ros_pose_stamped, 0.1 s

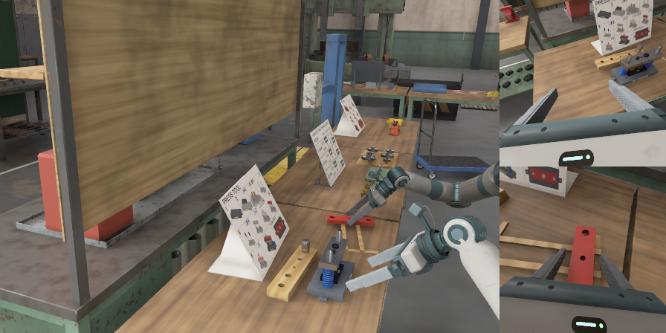R 598 -433 34, 68 4 -73, 6 -100 0, 84. L 583 380 234, 72 -30 -63, -39 -92 0, 128. Base. Camera 665 1400 798, 19 -94 -29, -98 -20 2
right_pose: {position: {x: 0.5980, y: -0.4325, z: 0.0336}, orientation: {x: -0.931, y: -0.026, z: -0.365, w: 0.013}}
right_gripper: {position: 0.0844}
left_pose: {position: {x: 0.5827, y: 0.3801, z: 0.2338}, orientation: {x: 0.884, y: -0.177, z: 0.424, w: 0.087}}
left_gripper: {position: 0.1280}
base: {forward: 0.0000, left: 0.0000, turn_left: 0.000}

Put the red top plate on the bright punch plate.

right_pose: {position: {x: 0.5980, y: -0.4322, z: 0.0336}, orientation: {x: -0.930, y: -0.027, z: -0.367, w: 0.010}}
right_gripper: {position: 0.0444}
left_pose: {position: {x: 0.5826, y: 0.3803, z: 0.2337}, orientation: {x: 0.884, y: -0.177, z: 0.424, w: 0.087}}
base: {forward: -0.0001, left: 0.0003, turn_left: 0.000}
